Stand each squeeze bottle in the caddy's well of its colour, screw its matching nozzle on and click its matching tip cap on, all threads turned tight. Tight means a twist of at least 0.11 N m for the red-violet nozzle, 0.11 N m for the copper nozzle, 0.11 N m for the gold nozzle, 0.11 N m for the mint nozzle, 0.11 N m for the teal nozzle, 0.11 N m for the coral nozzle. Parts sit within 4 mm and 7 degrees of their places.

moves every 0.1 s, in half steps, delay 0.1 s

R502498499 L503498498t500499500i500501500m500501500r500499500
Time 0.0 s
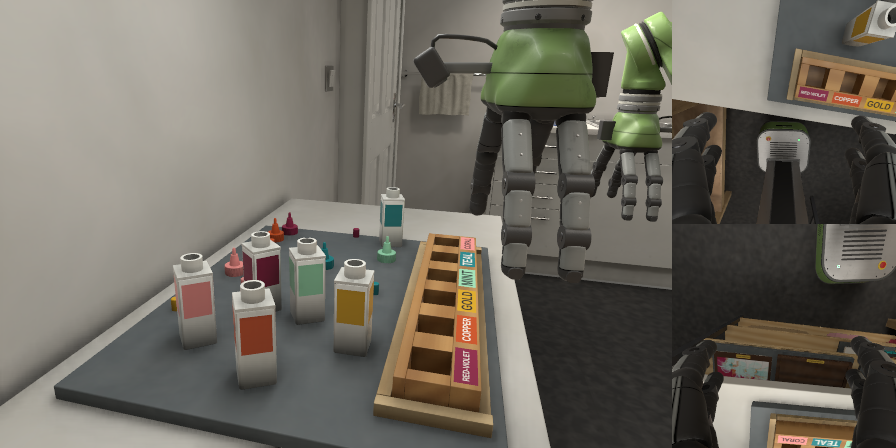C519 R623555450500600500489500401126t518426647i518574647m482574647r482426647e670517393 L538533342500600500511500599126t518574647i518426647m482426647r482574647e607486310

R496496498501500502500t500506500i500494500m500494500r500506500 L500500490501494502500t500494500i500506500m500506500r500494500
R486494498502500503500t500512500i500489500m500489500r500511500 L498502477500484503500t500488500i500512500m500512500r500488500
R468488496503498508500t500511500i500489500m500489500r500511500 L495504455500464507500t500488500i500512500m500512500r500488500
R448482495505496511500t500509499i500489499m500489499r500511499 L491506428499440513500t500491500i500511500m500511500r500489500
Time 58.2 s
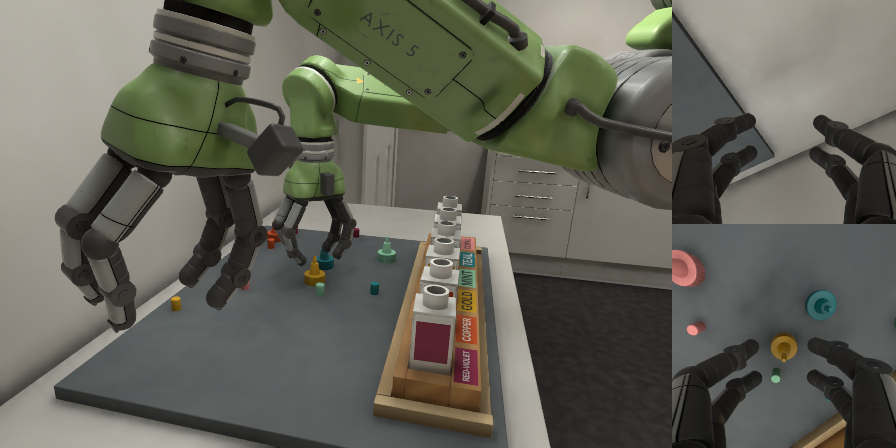C519 R493573432500600500588500548045t518469646i518531647m482531646r482469646e571510434 L471540326476597497437482424056t518536647i518464647m482464647r482535647e556512335

R501514501t500504500i500495500m500496500r500505500
R503526503t500504500i500495500m500496500r500505500
R503534503t500504500i500495500m500496500r500505500
R503534500t500504500i500495500m500496500r500505500
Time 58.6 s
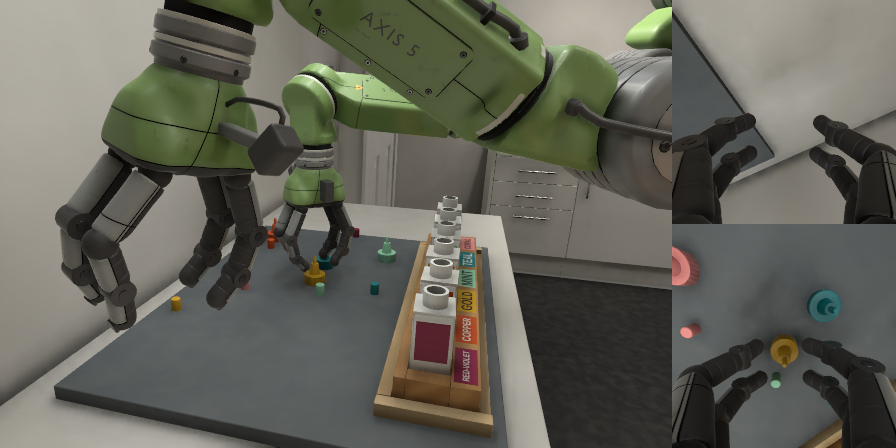C519 R493577432500600500588500548034t518474646i518525647m482527646r482475646e570511434 L471540326476597497437482424056t518536647i518464647m482464647r482535647e556512335

R503528500t500504500i500495500m500496500r500505500
R503518500t500504500i500495500m500496500r500505500
R504508502t500504500i500495500m500496500r500505500
Rt500504500i500495500m500496500r500505500
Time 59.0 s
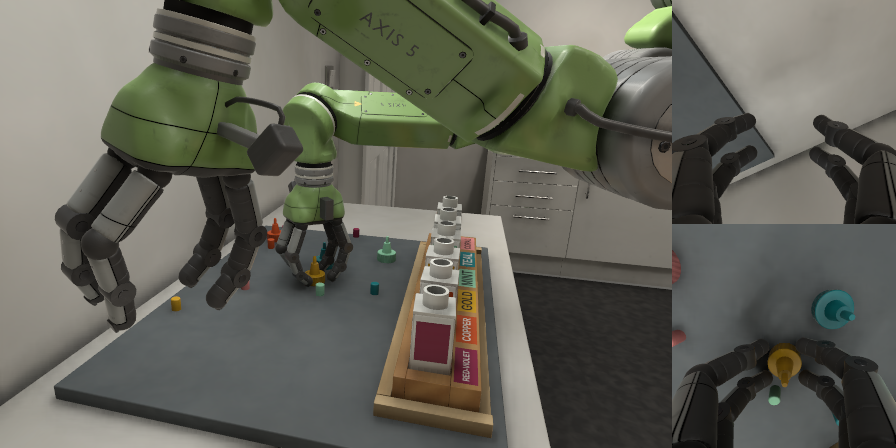C519 R493583432500600500588500548024t518479646i518519647m482522646r482481646e570513434 L471540326476597497437482424056t518536647i518464647m482464647r482535647e556512335

Rt500504500i500495500m500496500r500505500
R501498501t500504500i500495500m500496500r500505500
Rt500504501i500499500m500496501r500501500
Rt500504501m500496501r500499500
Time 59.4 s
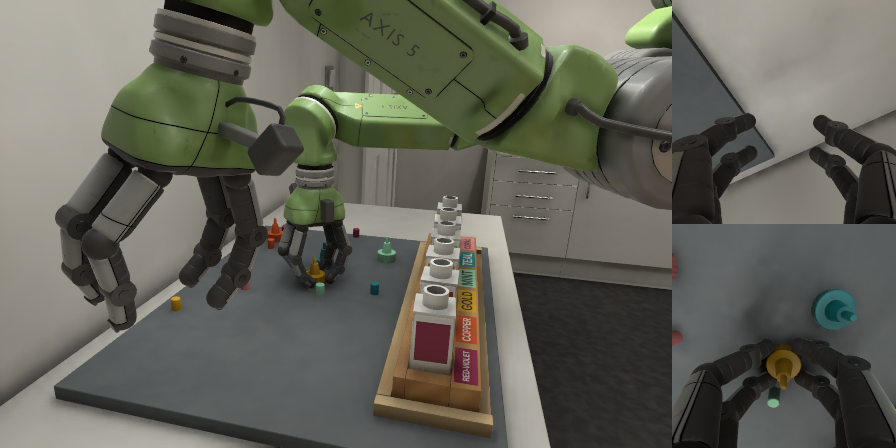C519 R493583432500600500588500548014t518484646i518514647m482518646r482485647e570514434 L471540326476597497437482424056t518536647i518464647m482464647r482535647e556512335

Rt500499500m500496500
R504496502m500494500
R504486502t500505498i500494498m500495498r500506498e500488500 Le497502500
R506470500500496503500t500510497i500489496m500492497r500512496
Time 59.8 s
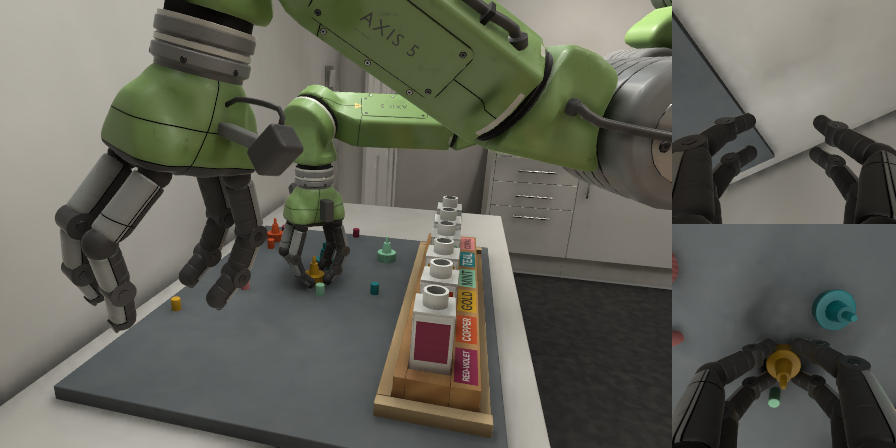C519 R493583432500600500588500548014t518484647i518515647m482514647r482484647e570514434 L471540326476597497437482424056t518536647i518464647m482464647r482535647e556512335

R520446489500484503500
R539428477498468504500i500490496
R559414461498448507500i500489496m500491496
R577414450500432511500t500507497i500487495m500490495r500510496
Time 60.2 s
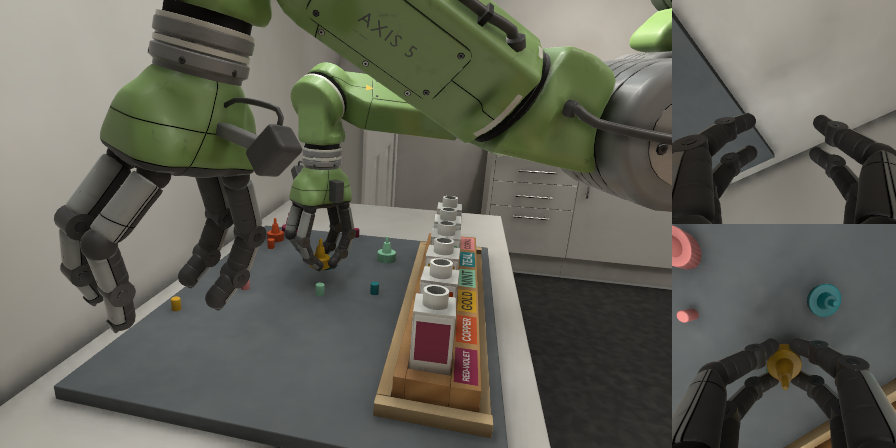C519 R496573429498600499582502558009t519488646i518513647m482513647r482487646e576512433 L471540326476597497437482424056t518536647i518464647m482464647r482535647e556512335

R588418445501424513500t500508497i500486494m500488495r500512495
R591426442502422511500i500486494
R594434440502420511500e581510490 Le497498500
R596442435504420513500r500513495e575526493 Le499496501
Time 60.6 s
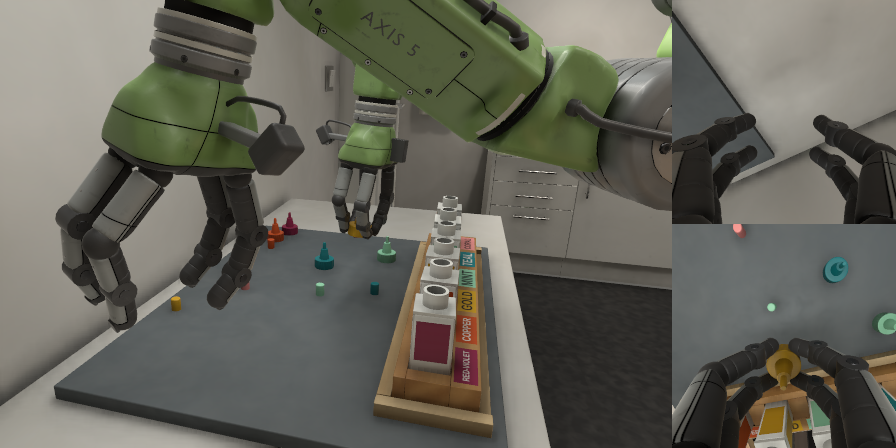C519 R513556418489599497542508590008t519488646i518512646m482512646r482487646e595511431 L471540326476597497437482424056t518536647i518464647m482464647r482535647e556512335

R596454435507422513500t499508497
R593466438508424514500
R578488452508436512500
R558510465507450507500
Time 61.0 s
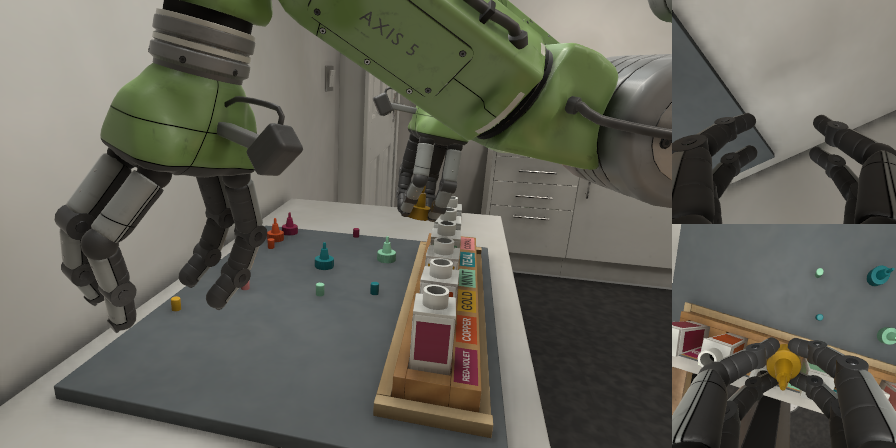C519 R531546405480598493487504599007t519489646i518512646m482511646r482488646e612516430 L471540326476597497437482424056t518536647i518464647m482464647r482535647e556512335

R532524481504470504500
R513526493500486500500
R503516500t499506498i500490496m500492497r500510496
Rt499505498i501492497m501494498r501508497
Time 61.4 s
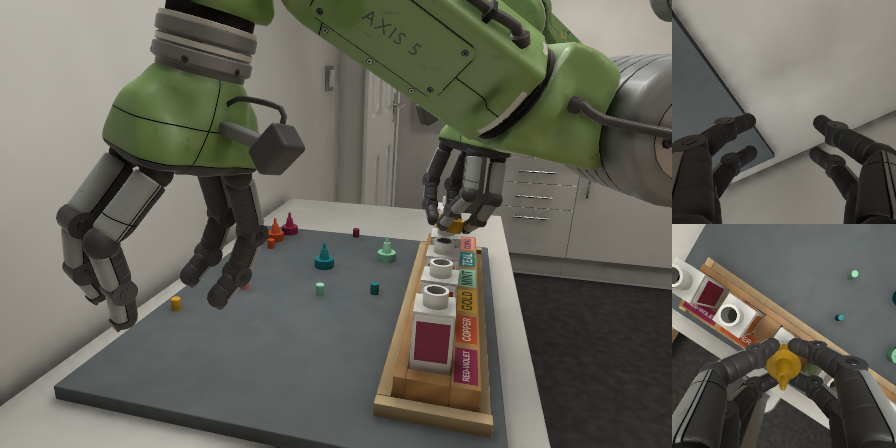C519 R539551400479597491463500593007t519489646i518512646m482511646r482488646e619520431 L471540326476597497437482424056t518536647i518464647m482464647r482535647e556512335

hold
Ri501492497m501494498r501508497
Ri501491497m501494497r501508497
R501502501499500501500
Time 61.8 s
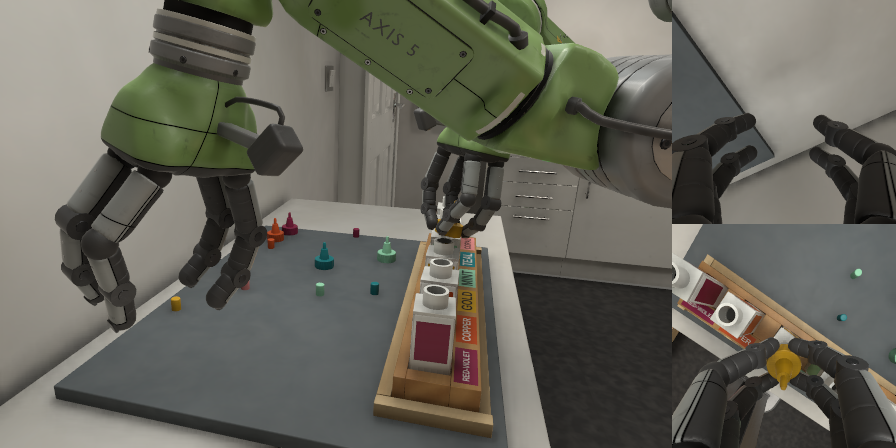C519 R539551400479597491463501593007t519489646i518512646m482512646r482488646e619520431 L471540326476597497437482424056t518536647i518464647m482464647r482535647e556512335

R499506501497500503500
R501508501e500520500 Le497498500
R501508501
R500504500i501490496m501493498r501508497
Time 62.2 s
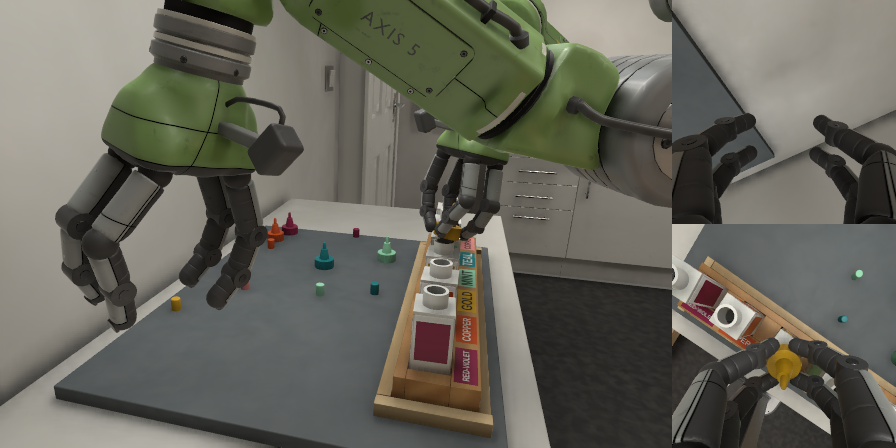C519 R539552400478597490463501593008t519489646i518512646m482512646r482488646e619522431 L471540326476597497437482424056t518536647i518464647m482464647r482535647e556512335

R497502500501500499500
R496504498505500490500
R496504498508500479500
R496508498512500472500
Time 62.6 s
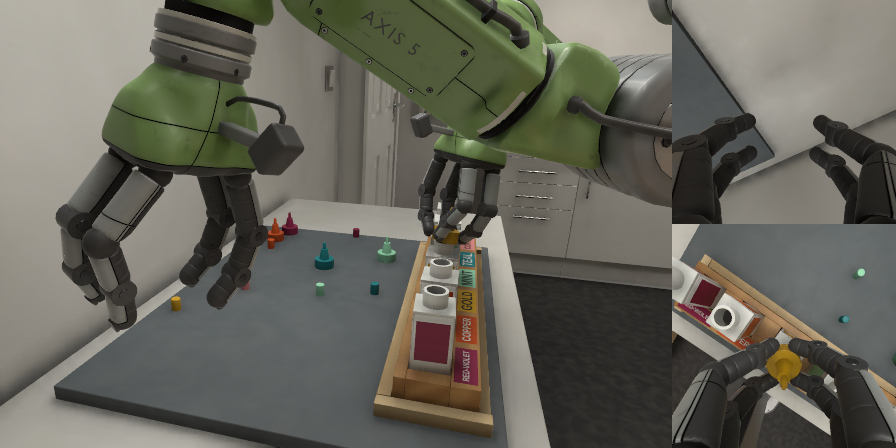C519 R538553400483598492463501593007t519489646i518512646m482512646r482488646e614520429 L471540326476597497437482424056t518536647i518464647m482464647r482535647e556512335

R496512498514508471500i501491496m501493497r501508497
R499508499508548479500i501491496m501493497r501508497
R503502500502592493500i501491496m501493497r501508497
R504502502500616500500i501490496m501492497r501509496
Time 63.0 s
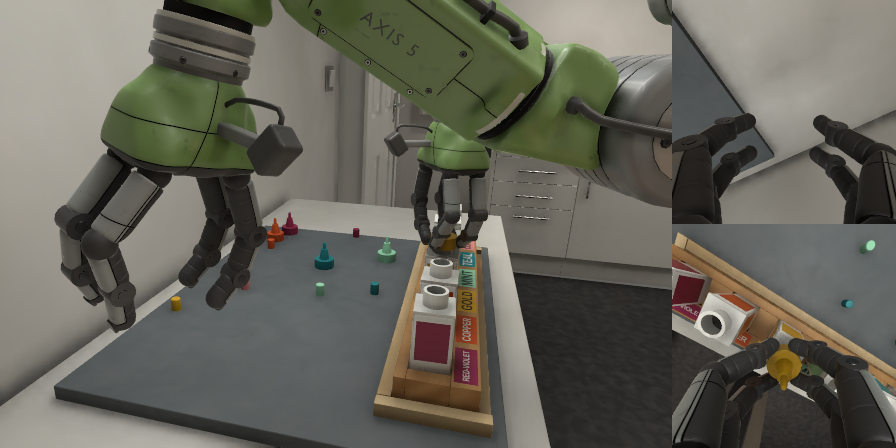C519 R537555399499600500476500597007t519489646i518512646m482512646r482488646e607514426 L471540326476597497437482424056t518536647i518464647m482464647r482535647e556512335

R504500502499620501500t498506498i501489496m501491497r501510496
R504500502499620499500t498507497i501488495m501490496r501511495
R501502501499620499500i501487495m501489496r501512495e494508500
R501502501500620500500t499508497i501487495m501489496r501512495
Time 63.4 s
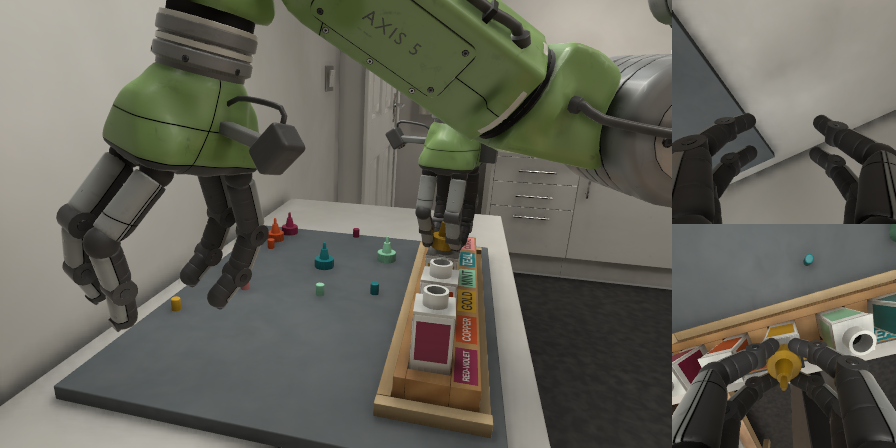C519 R537555399499600500557501582007t519488646i518512646m482513646r482488646e605519426 L471540326476597497437482424056t518536647i518464647m482464647r482535647e556512335

R504500502500618500500i501487495m502489496r501511496e499502499
R504500502500620500500i502487495m502489496r502511496e499500499
R503500500499620499500i502487495m502489496r502512495e497498500
R503500500497620500500i502488495m502489496r502512495e497500500
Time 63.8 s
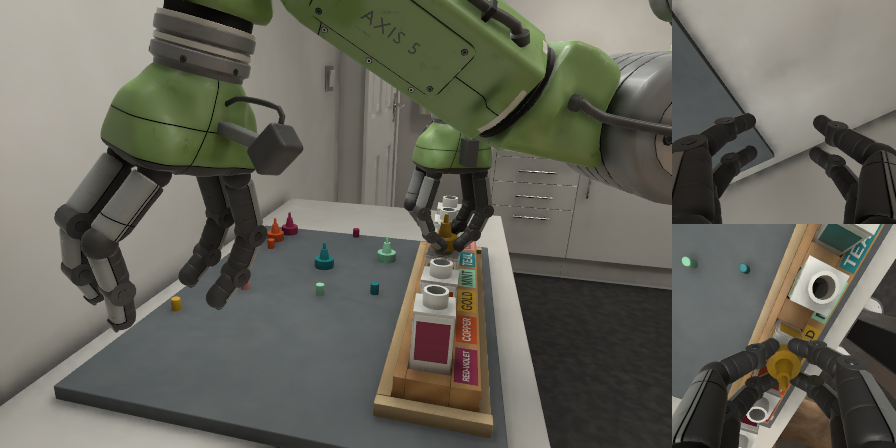C519 R537555399499600500600501499007t519489646i518512646m482512646r482488646e605520426 L471540326476597497437482424056t518536647i518464647m482464647r482535647e556511335

R501500501500620500500i502488495m502489496r502512495e499500499
R501500501500620500500i502488495m502489496r502512495e499500499
R503500500499620499500i502488495m502489496r502512495e499500501
R504500502497620500500i502488495m502489496r502512495e499500501
